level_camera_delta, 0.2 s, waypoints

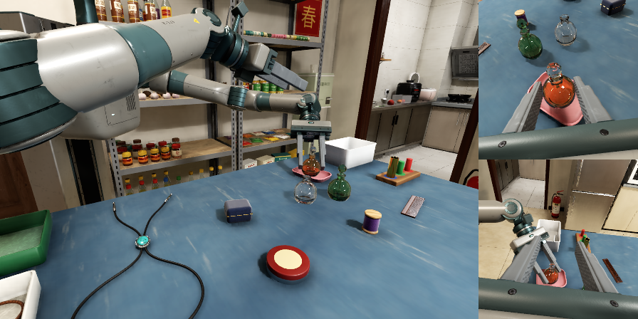R 135 22 648, 80 38 47, 50 2 -87, 60. L 222 260 701, -13 60 -79, -99 0 16, 53. Camera 299, 0 33 94, 100 0 0

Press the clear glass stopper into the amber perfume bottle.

R500500500500500500500 L500502501500500500520
